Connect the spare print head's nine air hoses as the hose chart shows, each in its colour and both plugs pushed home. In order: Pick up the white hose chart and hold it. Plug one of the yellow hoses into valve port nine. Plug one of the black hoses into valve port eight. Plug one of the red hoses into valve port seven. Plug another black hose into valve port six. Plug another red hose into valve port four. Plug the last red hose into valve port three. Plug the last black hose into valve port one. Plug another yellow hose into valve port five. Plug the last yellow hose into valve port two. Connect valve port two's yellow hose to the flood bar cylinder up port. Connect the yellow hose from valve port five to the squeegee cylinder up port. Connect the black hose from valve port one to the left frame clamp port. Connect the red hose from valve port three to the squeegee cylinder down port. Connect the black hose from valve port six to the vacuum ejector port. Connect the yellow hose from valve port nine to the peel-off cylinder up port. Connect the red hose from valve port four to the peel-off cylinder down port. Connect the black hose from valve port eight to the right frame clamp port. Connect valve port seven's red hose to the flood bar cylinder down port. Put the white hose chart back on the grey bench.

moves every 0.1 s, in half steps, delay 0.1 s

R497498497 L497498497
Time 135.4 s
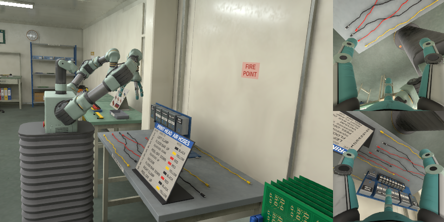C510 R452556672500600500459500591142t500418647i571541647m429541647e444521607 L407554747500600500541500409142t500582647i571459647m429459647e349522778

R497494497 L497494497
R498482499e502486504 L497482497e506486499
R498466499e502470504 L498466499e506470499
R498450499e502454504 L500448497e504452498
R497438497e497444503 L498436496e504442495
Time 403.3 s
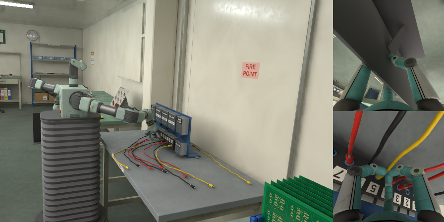C510 R492653762540590518450505586002t500486631i507505632m495503632e449591685 L245650897488597523543525413000t500507646i505494646m496494645e228563824

Rt500492503i512506502m490505501
R505496498t500493503i504502500m496502500
Rt500494503i500501500
Rt500495504i498499500m501500501
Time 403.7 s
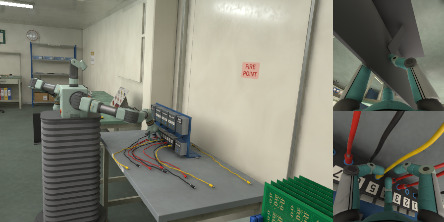C510 R492652763540590519450505586025t500481631i519511632m482510632e449591685 L245650897488597522543525413000t500507646i505494646m496494645e228563824

Rt500495504
R501488494
R494472489t500495504
R477456483500500504500t500491502i504502500m496502500
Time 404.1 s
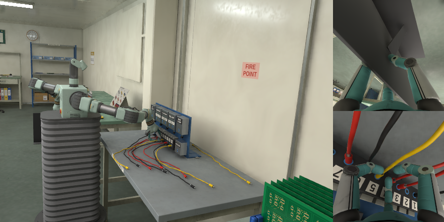C510 R492652763541590518450505586025t500478633i517510632m483510633e449591685 L245650897488597522543525413000t500507646i505494646m496494645e228563824

R458442477499500508500t500497499
R436436467496502514500t500500498i504502500
R420434453495504520500t500503498
R418440433494512524500
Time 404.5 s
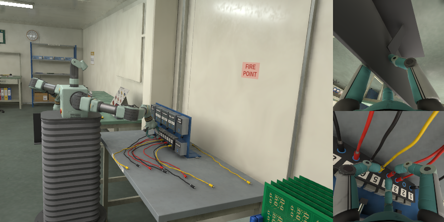C510 R487644759537591518450504586034t500473634i521512632m479512633e449585680 L245650897488597522543525413000t500507646i505494646m496494645e228563824

R427452410495522522500
R441468392496532518500
R454482383498540514500
R465490379498544510500
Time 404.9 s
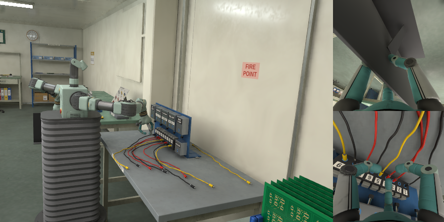C510 R473635746528595512459501591034t500475633i522512633m479512633e445577670 L245650897488597522543525413000t500507646i505494646m496494645e228563824

R469494379499544508500
R471496379499544506500
R471496379499544506500
R474496378499546506500
